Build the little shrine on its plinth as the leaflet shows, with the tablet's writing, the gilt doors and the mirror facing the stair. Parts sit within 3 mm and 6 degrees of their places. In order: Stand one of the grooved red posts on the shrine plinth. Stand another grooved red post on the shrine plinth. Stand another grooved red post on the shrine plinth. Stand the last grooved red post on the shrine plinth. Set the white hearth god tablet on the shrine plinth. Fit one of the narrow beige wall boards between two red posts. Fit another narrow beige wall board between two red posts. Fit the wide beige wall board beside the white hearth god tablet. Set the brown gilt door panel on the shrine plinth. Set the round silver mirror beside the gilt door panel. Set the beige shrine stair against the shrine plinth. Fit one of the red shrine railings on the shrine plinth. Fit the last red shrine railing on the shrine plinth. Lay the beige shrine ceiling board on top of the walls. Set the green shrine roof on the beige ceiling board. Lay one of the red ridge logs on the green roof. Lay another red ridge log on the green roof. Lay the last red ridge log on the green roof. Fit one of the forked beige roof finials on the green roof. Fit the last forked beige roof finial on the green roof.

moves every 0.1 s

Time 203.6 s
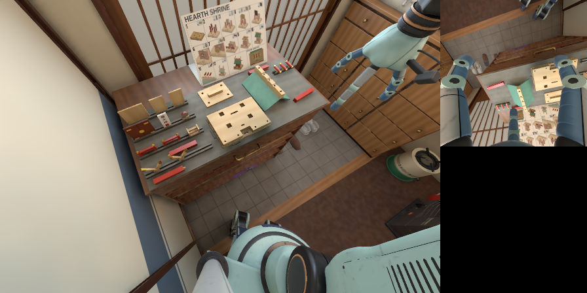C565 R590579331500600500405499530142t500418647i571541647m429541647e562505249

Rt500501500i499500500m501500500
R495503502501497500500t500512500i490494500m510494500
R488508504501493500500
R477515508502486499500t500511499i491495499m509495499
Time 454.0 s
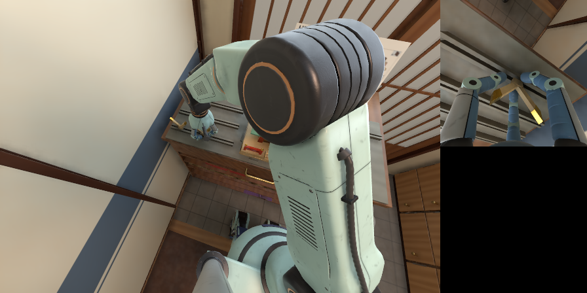C565 R483649335501600499403501526029t500477647i519511647m481511647e523530282

hold
Ri497498501m503498501
Ri497498501m503498501
Ri497498500m503498500
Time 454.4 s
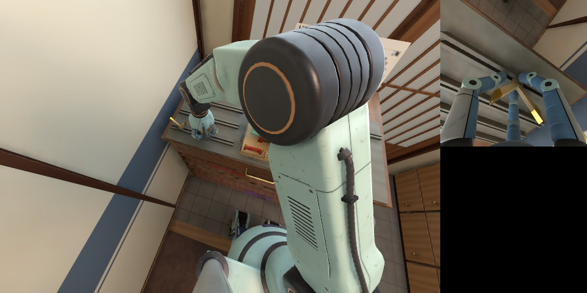C565 R483649335500600499403501526024t500477647i516509648m484509648e523530282

Ri496498500m504498500
Ri495497499
Ri495497499
Ri494497498m504499499
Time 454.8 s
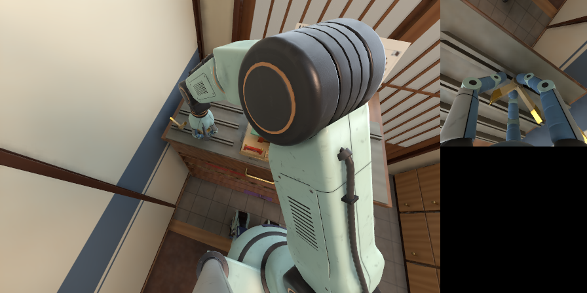C565 R483649335500600499403501526020t500477647i512507648m485508649e523530282

Ri494497498
Ri493496497
R500499499
R501492500
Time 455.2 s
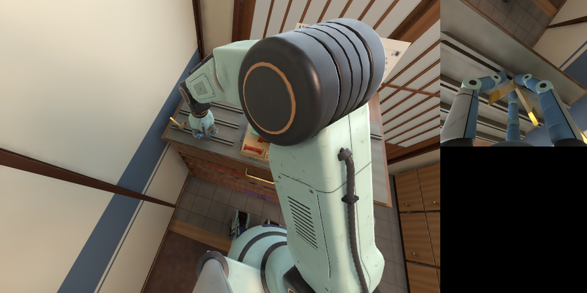C565 R483649335500600499403501526018t500477647i510505648m484508650e523529282

R503483500500502500500i494497497
R513474500500511500500i494499497
R524468500500520500500i495501498
R531464500500526500500i496503499
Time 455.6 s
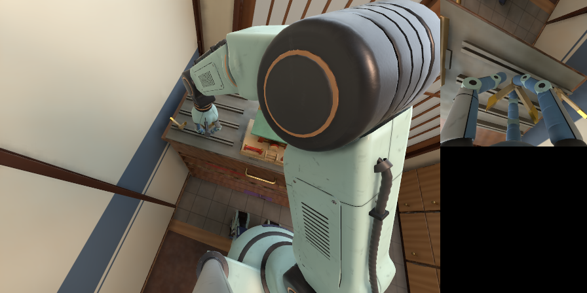C565 R489638335500600500409500541017t500477647i508503646m484508650e528523277

R533463500500529500500i497505499
R534462500500530499500i499506500
R535461500500530499500i499506500
R535461500500530500500
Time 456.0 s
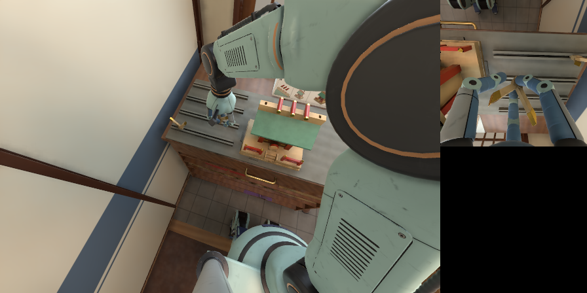C565 R504622335500600500435500576019t500477647i509508647m484509650e538514268

R535461500500531500500
R535462500500530499500
R535462500499530499500
R534463500499530500500
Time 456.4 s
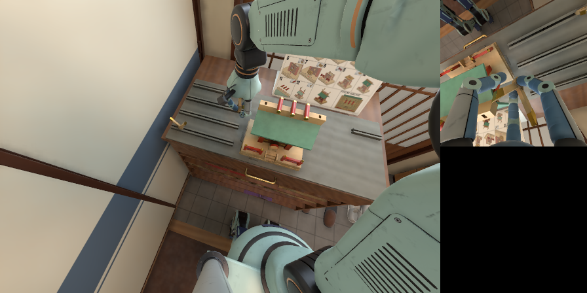C565 R519604335500600500476500597020t500477647i510510647m484509650e547509259

R534465501500530500500
R534472501500529500500
R533480500500528500500
R523493500500520499500
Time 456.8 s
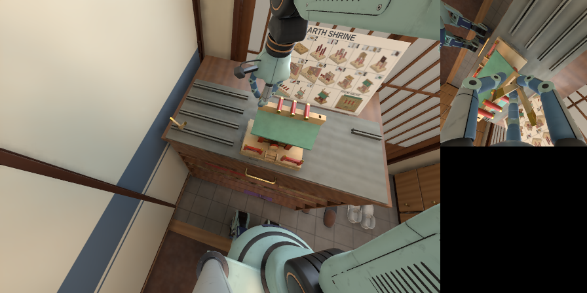C565 R534592336499600500521500598020t500477647i510510647m485509650e552506253

R513503500500511499500
R505505500500505500500
hold
R500500500500500499500
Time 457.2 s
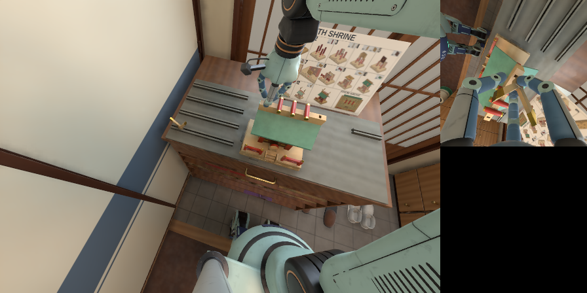C565 R538593336499600500531500595020t500477647i510510647m485509650e552506253

hold
hold
R500500500499498500500
R500499500498495499500
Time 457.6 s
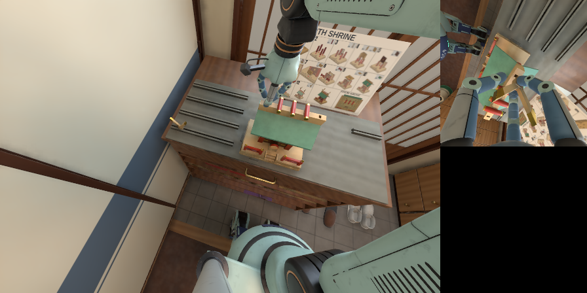C565 R537593336500600500530500595020t500477647i510510647m485509650e552506253

R499499500498493498500
R499500500498493497500
R499500499498492497500
R499500499498492498500
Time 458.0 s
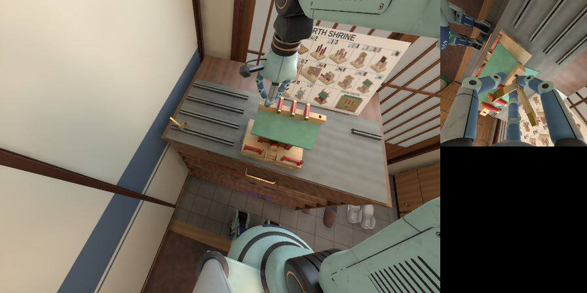C565 R537593335503600497521502598020t500477647i510510647m485509650e551506255

R499499500498493498500
R500500500498495498500
R500503499
R499505500
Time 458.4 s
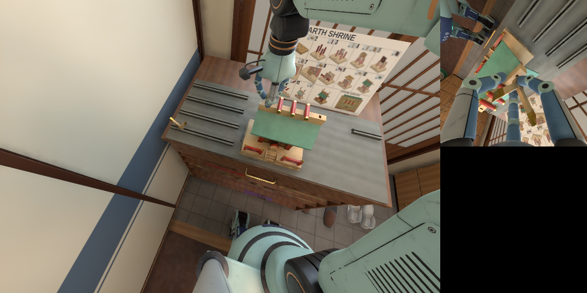C565 R537593335506600495512504599020t500477647i510510647m485509650e551507256

R500507500
R500509500
R500509500
R500507500
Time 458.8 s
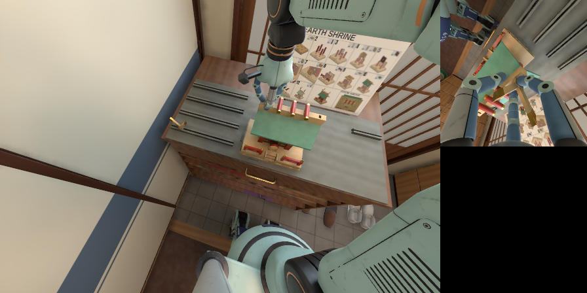C565 R537596335506600495512505599020t500477647i510510647m485509650e551507257

R500504500
hold
hold
R500500500500499500500i499496499m503499499
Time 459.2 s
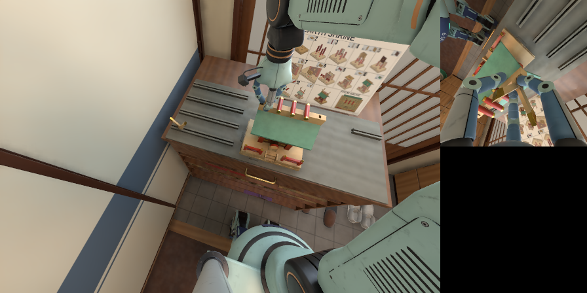C565 R537598335506600495512505599020t500477647i510510647m485508649e551508257

Ri500499500m501500500
Rt500499500i501501500m499501500
R500499500t500496500i502503500m497502500
Rt500494500i504504500m495503500
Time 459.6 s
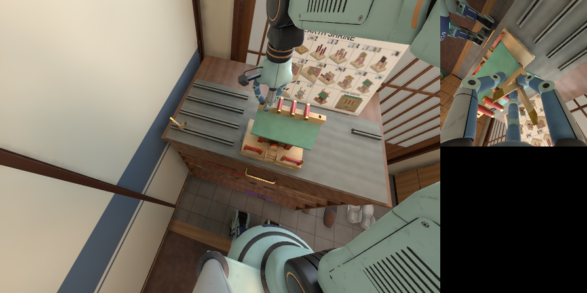C565 R537597335506600495511505599024t500475647i512510647m483509649e551508257

Rt500498500i509504499m493504498
Rt500503500i508502500m496503498
R500498499i506500500m499501498
R499492497i502499500m501500499
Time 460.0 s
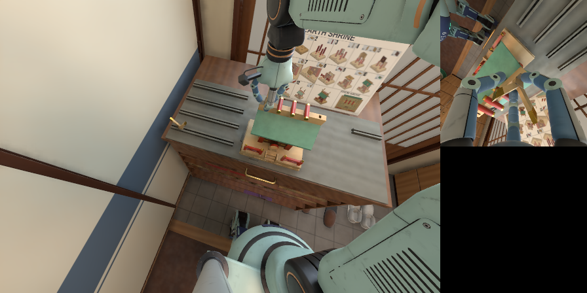C565 R537597335506600495511505599031t500476647i519512647m479512647e551507257

R498484494
R497471489t500501500
R493462487500499500500
R480470492500491501500
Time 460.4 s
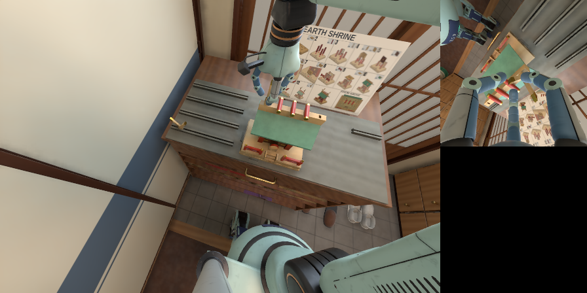C565 R534583331506600495509504600030t500477647i519512647m479512647e551505251

R467489499499482502500
R459511505499478502500
R457527508499476502500
R456534508500475502500
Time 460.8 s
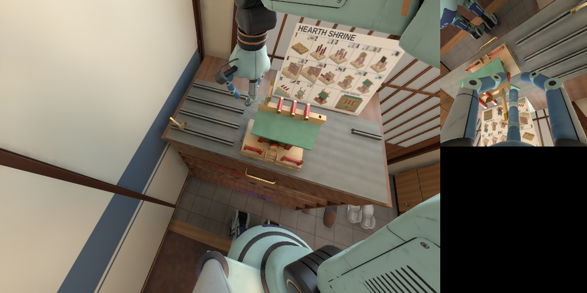C565 R517589332505600496475505597030t500477647i519512647m479512647e547507255

R457535508500475502500
R457534507500475502500
R457534508500475503500
R458534508500475503500
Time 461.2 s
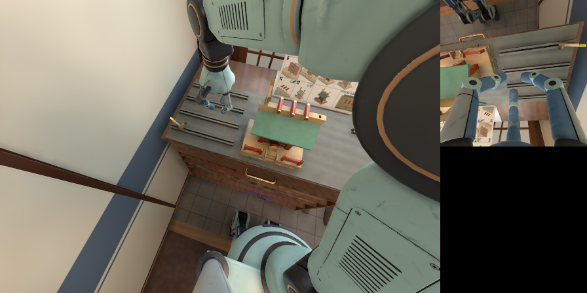C565 R498605335504600497441504580030t500477647i519512647m479512647e538512264

R457535508500475502500
R457535508501475502500
R457535508501475503500
R458534508501476503500
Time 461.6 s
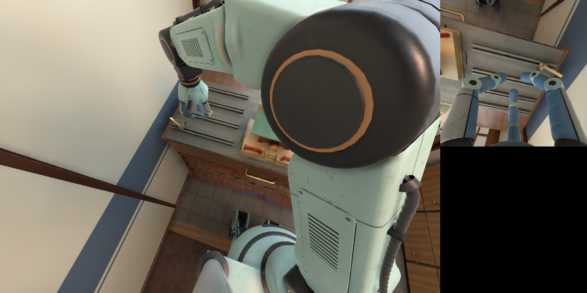C565 R479620339502600499415502553030t500477647i519512647m479512647e526521274

R460532508501477502500
R468526506501481502500
R479517504501488502500
R490508502500494501500
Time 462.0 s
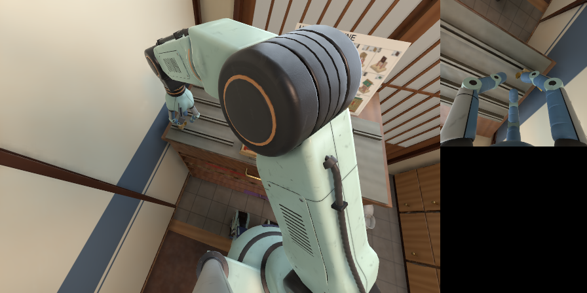C565 R466629341500600500405500531030t500477647i519512647m479512647e517530279

hold
hold
hold
hold
R497507501
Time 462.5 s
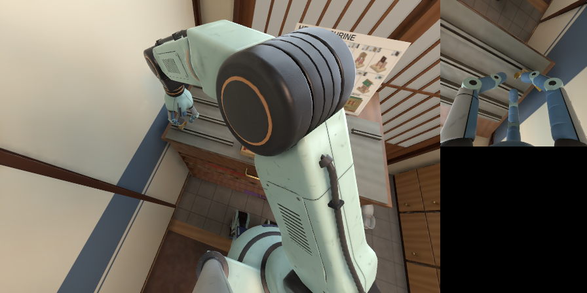C565 R466630341500600499405500530030t500477647i519512647m479512647e517531280

R494515502
R491523503
R489529504
R488531504
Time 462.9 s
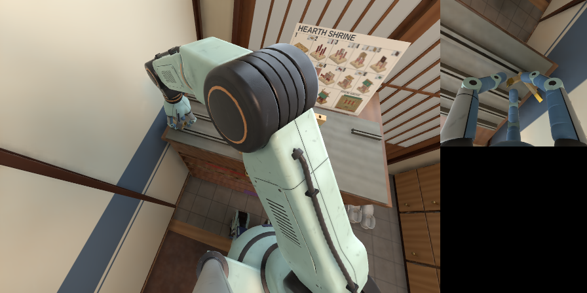C565 R462641342500600499405501530030t500477647i519512647m479512647e513536283

R488529503500500501500
R491521502
R495514501
R498506501
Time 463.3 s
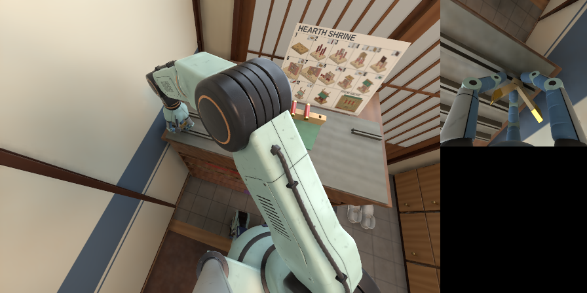C565 R458649343500600499405500530030t500477647i519512647m479512647e509543286

hold
hold
Ri497498501m503498501
hold
hold
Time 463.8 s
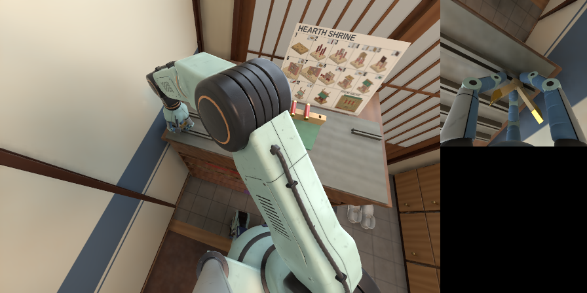C565 R458649343499600499405500530027t500477647i517510648m481511648e509543286

Ri497498501m503498501
Ri497498501m503498501
Ri497498500m504498500
Ri495497499m505497499
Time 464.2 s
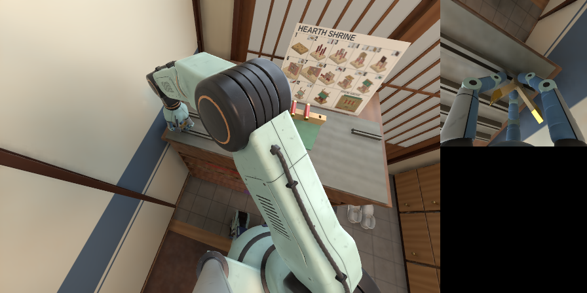C565 R458649343499600499405500530021t500477647i514508648m485509649e509543286

Ri495497498m506497498
Ri495497498m506497498
Ri494497498
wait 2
R500493500
R502485500500501500500
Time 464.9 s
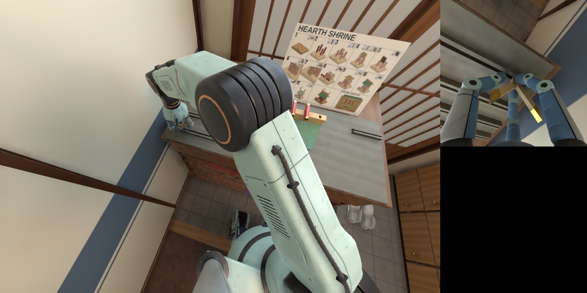C565 R458647343499600499405499530018t500477647i512506648m487507648e509543286

R513476498500505500500
R526471495500510500500
R534467494500512500500
R538465493499514499500
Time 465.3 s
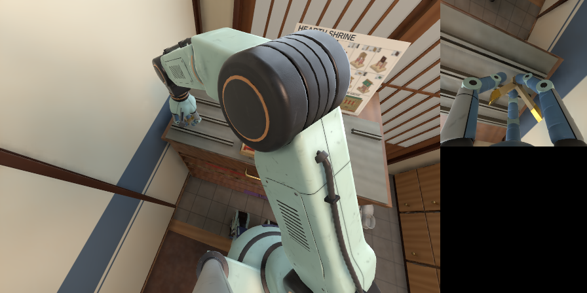C565 R470634341499600500410499544017t500477647i512506648m487507648e517532282

R538465493499515499500
R538465493499514500500
R539465493499514500500
R539465493499515499500
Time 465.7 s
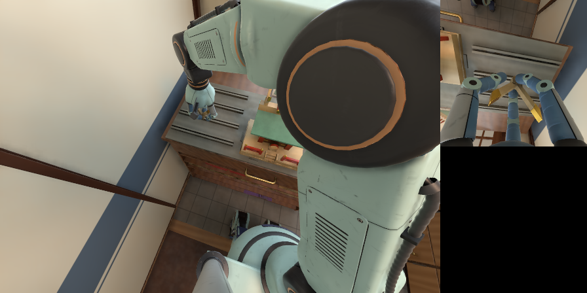C565 R487618338498600499422499563017t500477647i512506648m487507648e529520273

R539464493499515499500
R538464493499514499500
R539464494499514499500
R539465494499515499500
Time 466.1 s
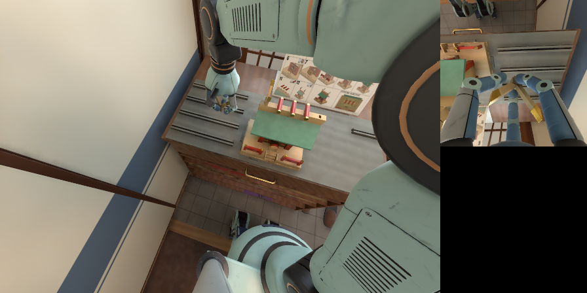C565 R504603336499600499438500579017t500477647i512506648m487507648e540511263

R538465493500515499500
R538464493500514499500
R538464493499514499500
R538465494499514499500
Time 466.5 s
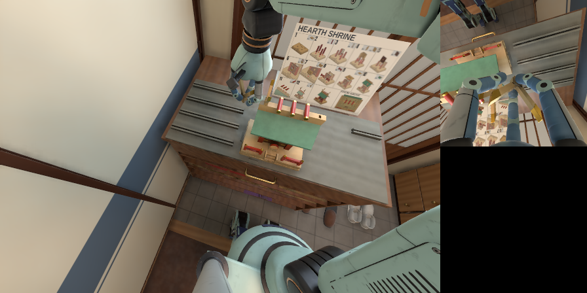C565 R521587333499600499457500590017t500477647i512505648m487507648e548506253

R539466494500515499500
R541469493500515499500
R544486492500516499500
R548503492500518500500
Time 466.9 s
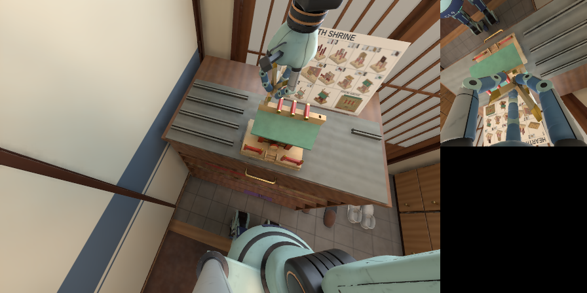C565 R540578329498600499480500598017t500477647i512505648m487507648e553503245

R549513492500519499500
R549516492500519499500
R548518491500518499500
R549518491500518499500
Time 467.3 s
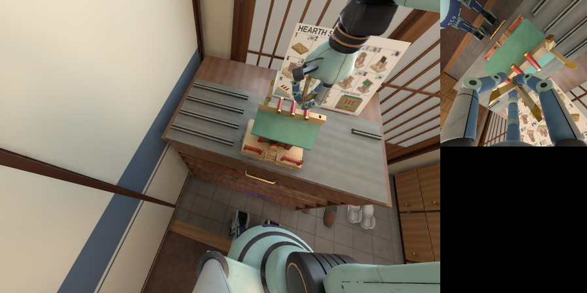C565 R561585326498600500508500600017t500477647i512505648m487507648e556502241

R549518491500518499500
R546517492500517499500
R531515495501512499500
R517513497500507499500
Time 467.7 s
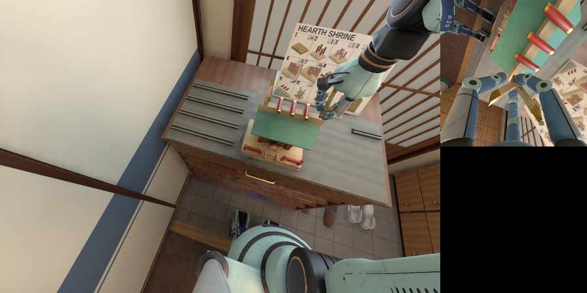C565 R578592323498600501529500596017t500477647i512505648m487507648e558503241

R506508499
R502503500
R500500500501500499500
R500500500
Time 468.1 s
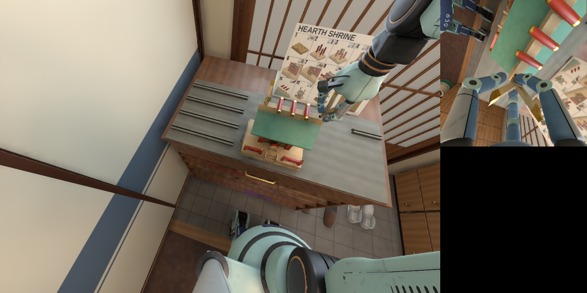C565 R579593323499600501530499595017t500477647i512505648m487507648e558503242

hold
hold
R499501501500501499500
R499501501500502499500
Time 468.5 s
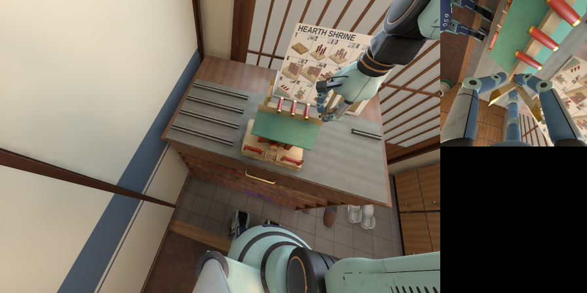C565 R579593323500600501531499595017t500477647i512505648m487507648e558503242

R499501501500502499500
R500502501501502499500
R500503501
R500504500
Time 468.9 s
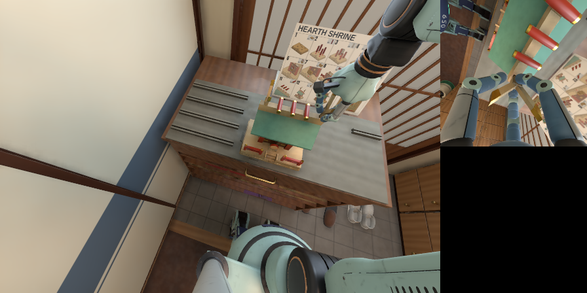C565 R579594323501600502534498594017t500477647i512505648m487507648e558503242

R500507500
R500508500
R500508500
R500506500
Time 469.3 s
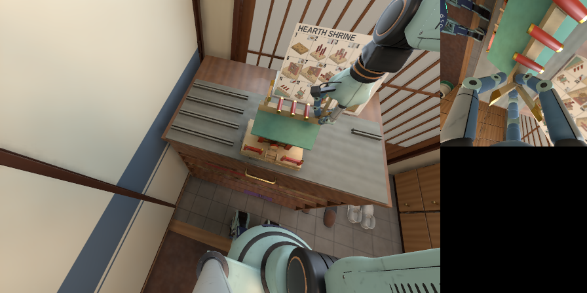C565 R579598323501600502533498594017t500477647i512505648m487507648e558503243

R500503500
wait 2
Ri498500499m502500499
Ri500499500m501500500
Rt500498500i502501500m498501500
Rt500495500i504502500m496502500
Rt500494500i511507499m489507499
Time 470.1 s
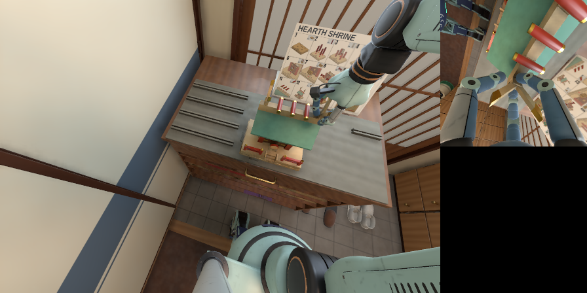C565 R579598323501600502533498594023t500474647i514506648m484508648e559503243

Rt500498500i509507499m492506499
Rt500503500i506505499m495504499
Ri501502500m500501499
hold
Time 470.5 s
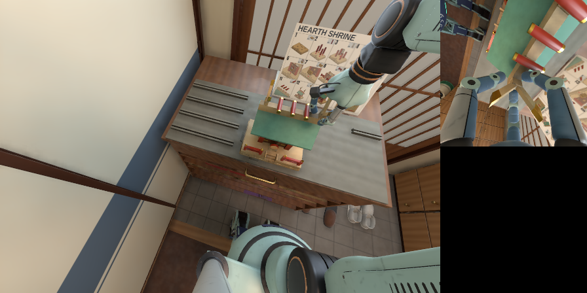C565 R579598323501600502533498594033t500476647i521512647m479512647e559503243

Ri499500500
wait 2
R500499500
hold
R499496499
R498491497
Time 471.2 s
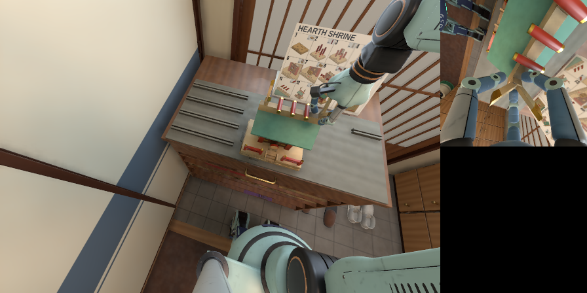C565 R579597323501600502533498594032t500476647i521512647m479512647e558503243

R497482493
R496472488
R499467482
R505468476
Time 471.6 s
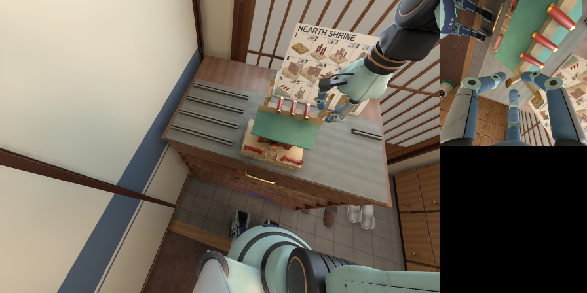C565 R578586318501600502533497594032t500476647i521512647m479512647e556501234

R514473471
R524481467
R529488465
R530490465
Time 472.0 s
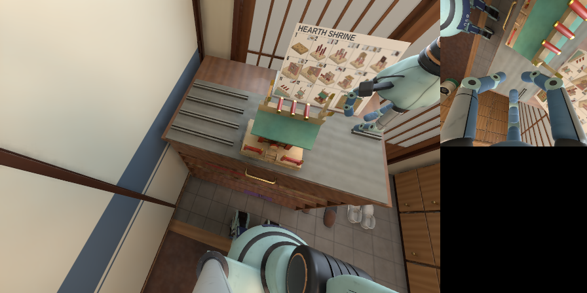C565 R587577304501600503533497594032t500476647i521512647m479512647e552500223

R525491471
R517494480
R511497489
R505498496
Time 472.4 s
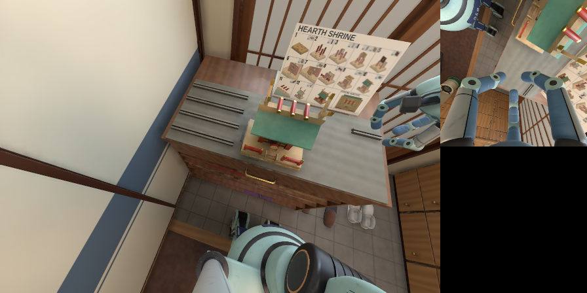C565 R595574295501600503533497594032t500476647i521512647m479512647e548500220

hold
R500500500
hold
hold
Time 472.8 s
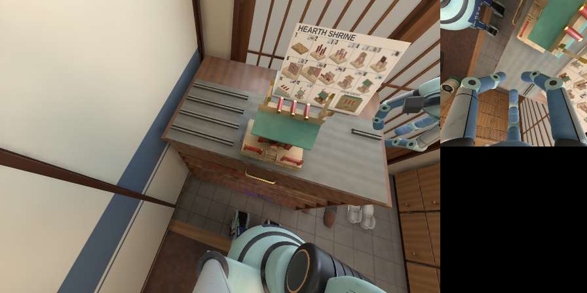C565 R595574295501600502533498594032t500476647i521512647m479512647e548500220

hold
hold
hold
hold
